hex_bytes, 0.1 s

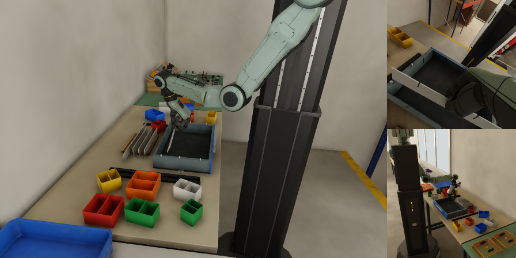R -65 529 1121, -29 94 19, 95 31 -10, 0, tips 19 47 149, 31 62 150, 8 63 149, -14 51 68. Base. Camera 653, 2 43 90, 100 -4 0

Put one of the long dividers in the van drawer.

808810809800800800FFF800800800800800800800800800800800800800800800
